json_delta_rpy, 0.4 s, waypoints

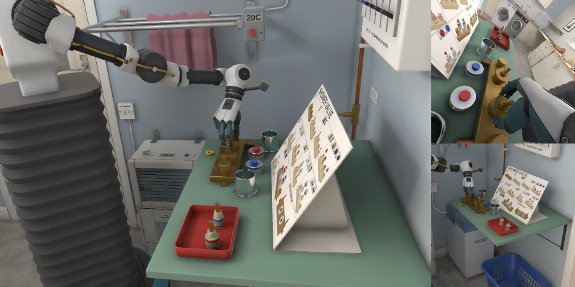R 518 -286 60, 0 0 -100, -81 -58 0, 44, tips 15 17 124, 24 75 125, 6 76 125, -10 42 56, -22 42 51. Base. Camera 10 -1321 592, 36 83 -43, 90 -42 -7

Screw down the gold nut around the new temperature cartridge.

{"arm": {"position": {"x": -0.4, "y": 0.0, "z": -0.1}, "rotation": {"roll": 0.1, "pitch": 0.0, "yaw": 4.6}, "grip": 0.47, "thumb": {"thumb_x": 0.0, "thumb_y": -2.2, "thumb_z": 0.0}, "index": {"index_x": 0.0, "index_y": 2.1, "index_z": 0.0}, "middle": {"middle_x": 0.0, "middle_y": 2.1, "middle_z": 0.0}, "ring": {"ring_x": -0.5, "ring_y": -0.5, "ring_z": 0.5}, "little": {"little_x": 0.5, "little_y": -0.4, "little_z": 0.3}}, "base": {"forward": 0.0, "left": -0.1, "turn_left": 0.0}}
